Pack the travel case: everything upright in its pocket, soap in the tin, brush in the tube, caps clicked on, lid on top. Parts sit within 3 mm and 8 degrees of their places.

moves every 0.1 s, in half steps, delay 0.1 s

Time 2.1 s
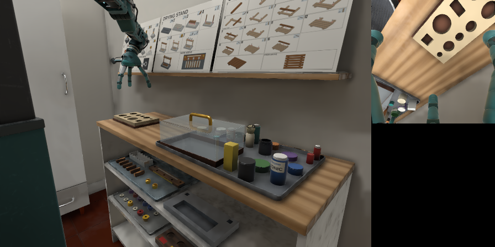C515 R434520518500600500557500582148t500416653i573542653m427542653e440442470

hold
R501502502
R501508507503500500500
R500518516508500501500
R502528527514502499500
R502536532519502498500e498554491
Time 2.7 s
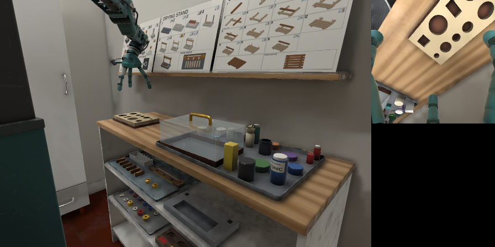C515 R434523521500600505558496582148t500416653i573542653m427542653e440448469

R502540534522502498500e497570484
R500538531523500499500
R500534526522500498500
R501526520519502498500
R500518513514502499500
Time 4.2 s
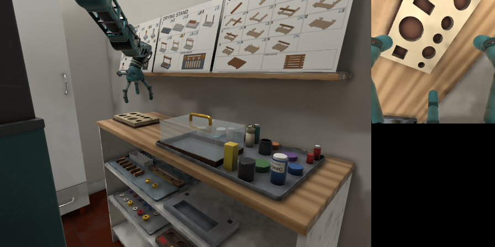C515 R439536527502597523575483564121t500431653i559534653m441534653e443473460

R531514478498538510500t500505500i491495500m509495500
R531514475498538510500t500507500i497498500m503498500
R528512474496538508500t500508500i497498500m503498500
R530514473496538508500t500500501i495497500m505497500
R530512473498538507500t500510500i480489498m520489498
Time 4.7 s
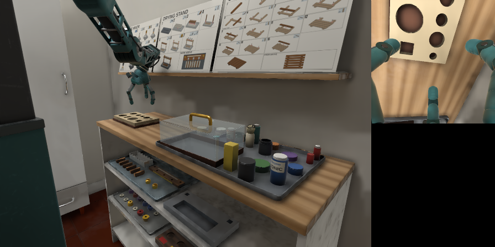C515 R446540521502598520593491535102t500439653i551529653m449529653e449485451

R531512472498536507500t500501500i500500499m500500499
R531512472498536507500t500508499i495497500m505497500
R531512472498538507500t500498499i510506500m490506500
R530512470499538508500
R530512470498538507500
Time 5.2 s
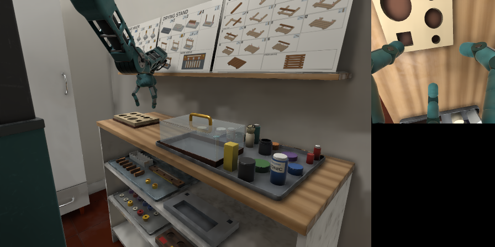C515 R454543514502598518600498502095t500443652i548528652m452528652e452495441

R530512470498538507500
R531510472498538507500
R531510472498538507500
R531512472497538505500
R530512470497538505500
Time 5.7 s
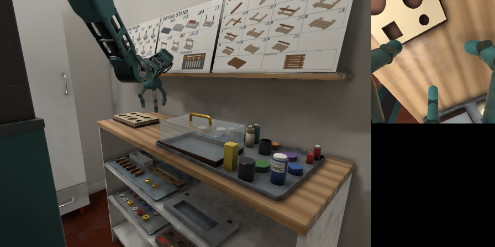C515 R462546506501599515595504468100t500442652i550529652m450529652e454501431

R530510470497538505500
R530510470499538506500
R533510471498538504500
R533510471497538505500
R531510472498538504500
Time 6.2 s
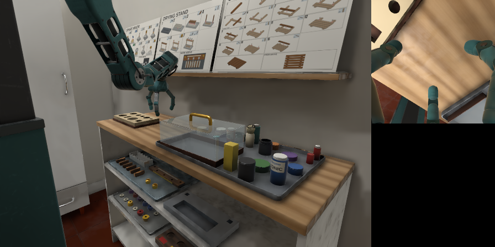C515 R471548498501599512578507438100t500442652i550529652m450529652e454506423

R530510473498536504500
R527508476498534504500
R528508477498532504500
R528510474497534503500
R531508475497534503500
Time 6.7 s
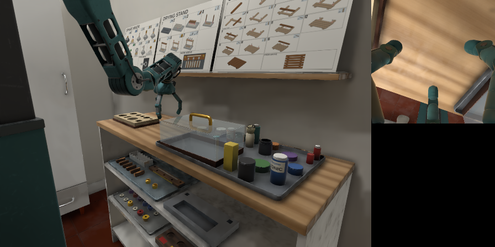C515 R478551492501599510554508416100t500442652i550529652m450529652e454510416

R533508473497536503500
R533506473498538504500
R533506473498538504500
R531506475497536503500
R528506477498534501500
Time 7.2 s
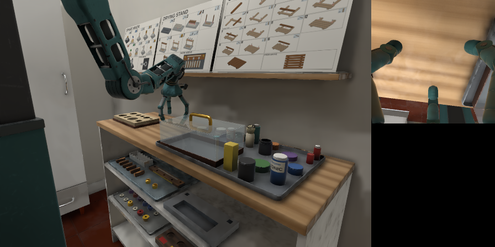C515 R487552485500600508523508403100t500442652i550529652m450529652e453512411

R522506482498526501500
R515504487498518501500
R511500494
R503500497
R500500500499500498500
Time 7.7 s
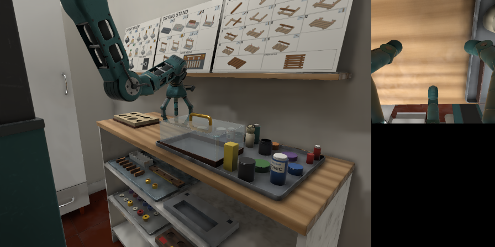C515 R490553482500600507509507401100t500442652i550529652m450529652e453512409

hold
hold
hold
B500500505
B500500514
B500500527
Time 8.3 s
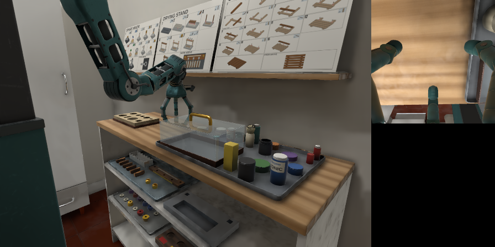C515 R489553482501600507510507401100t500442652i550529652m450529652e452512409

R498500501 B500500537
R497500502 B500500547
B500500555
B500500564
B500500570
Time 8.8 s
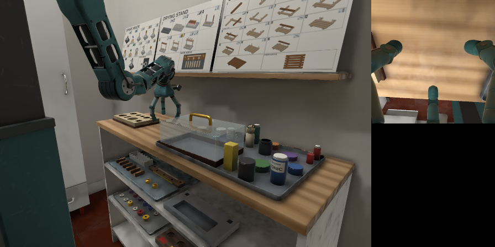C515 R470553491500600507526507404100t500442652i550529652m450529652e445512414

R497500499 B500500576
B500500580
B500500583
B500500585
B500500584
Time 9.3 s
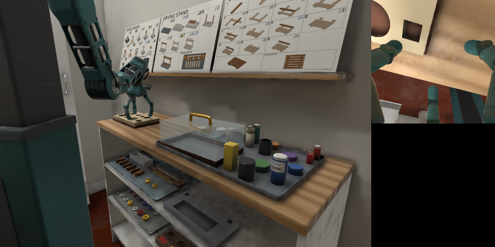C515 R434553500498600506551507414100t500442652i550529652m450529652e431512418

B500500582
B500500579
B500500575
B500500569
B500500562
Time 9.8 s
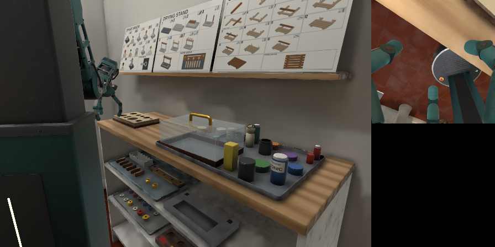C515 R396553497496600505573506432100t500442652i550529652m450529652e417512418

B500500553
R502498500 B500500544
B500500535
B500500524
R502500502 B500500513
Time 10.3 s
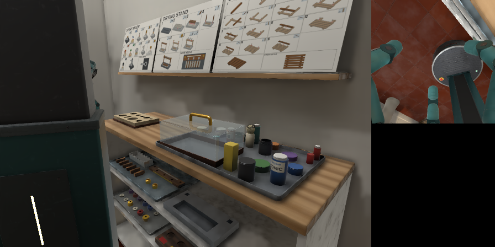C515 R375553491495600505584506446100t500442652i550529652m450529652e409512417

R503500503
hold
hold
hold
hold
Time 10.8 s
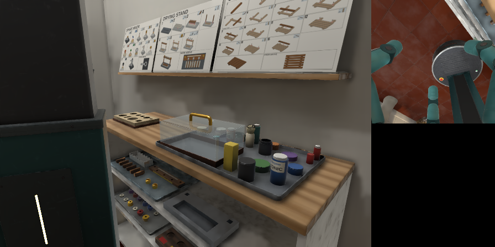C515 R374553491495600505584507447100t500442652i550529652m450529652e409512417

E498500
E481500
E452500
E417500
E390500
E378500
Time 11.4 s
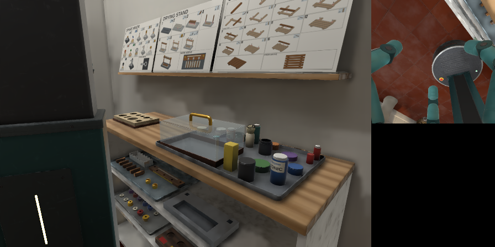C515 R374553491495600505584507447100t500442652i550529652m450529652e409512417

E386500
E413500
E448500
hold
hold
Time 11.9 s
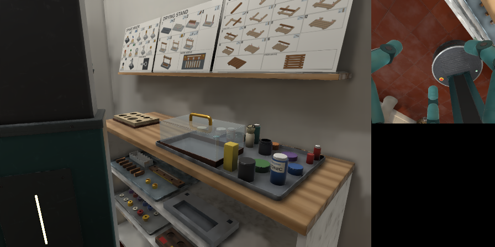C515 R374553491495600505584507447100t500442652i550529652m450529652e409512417

hold
hold
hold
hold
R513500511500508500500
R526502527497516499500
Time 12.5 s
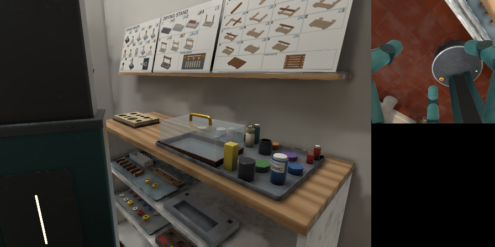C515 R375553491495600505583507445100t500442652i550529652m450529652e409512417

R542502546497524499500
R556502559497532499500
R564504566496538497500
R568504568496538497500
R568504568498538496500
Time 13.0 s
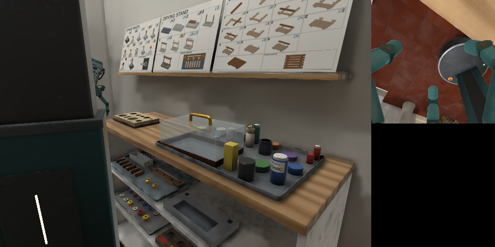C515 R389554506497600502565503424100t500442652i550529652m450529652e411508427

R568506570498540496500
R566510569498540496500
R566514569498540496500
R564518566499538498500
R559518561500534500500
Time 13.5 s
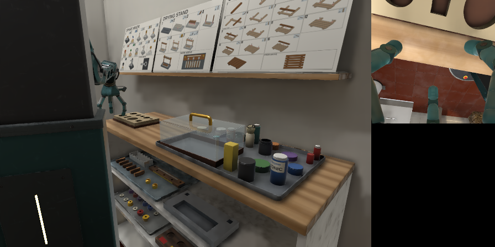C515 R406557524500600499534500406100t500442652i550529652m450529652e415499442

R545516547502526499500
R531510533502520499500
R515506515
hold
hold
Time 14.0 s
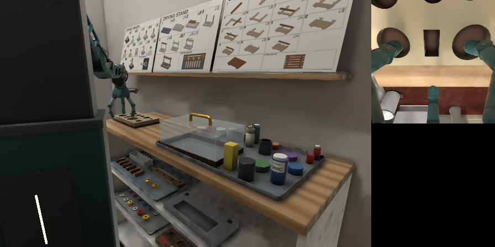C515 R413560531500600500520500402100t500442652i550529652m450529652e417492449

hold
R500500500
R500502500
R498510501
R494518501
R494520501
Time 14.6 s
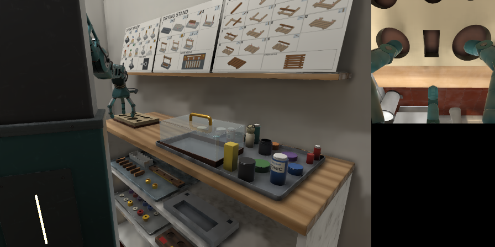C515 R413561531500600500520500402100t500442652i550529652m450529652e417492449

R496518500
R498514501
R500512500
hold
hold
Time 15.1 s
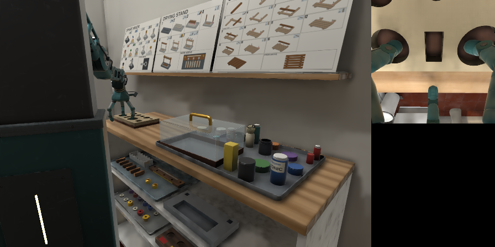C515 R413565531500600500520500402100t500442652i550529652m450529652e417490450

hold
hold
Rt500507500i495497500m505497500
Rt500512500i490494500m510494500
Rt500512500i489494500m511494500
Rt500511500i489494500m511494500
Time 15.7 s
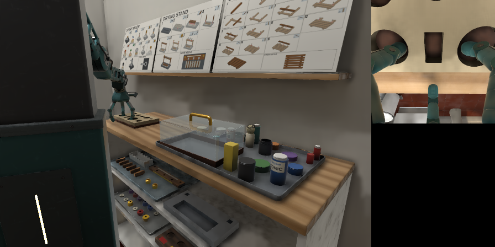C515 R413565531500600500520500402081t500452652i543525652m457525652e417490450

Rt500511500i490494500m510494500
Rt500499500i490494500m510494500
Ri501501500m510494500
Rm510494500
Rm510494501
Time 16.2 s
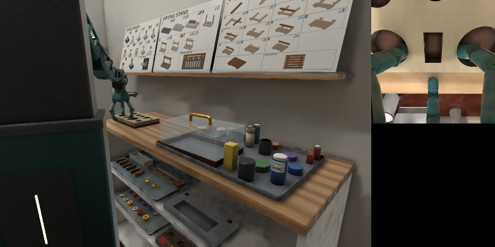C515 R413565531500600500520500402067t500453653i539523653m472516652e417490450

Rm510494500
Rm511494500
Rt500506499i492496499m506496497
Rt500520496i476486493m518489489
Rt500532490i463478484m528484478
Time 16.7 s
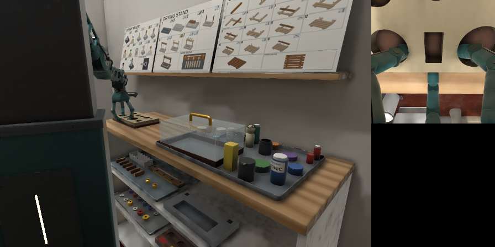C515 R413565531500600500520500402054t500455652i538522652m485509650e417490450

Rt500534488i460477481m529483477
Rm528484478
Rm527484479
R500498500500500500500
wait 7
Rm526485480
hold
hold
R502498499
R503498494
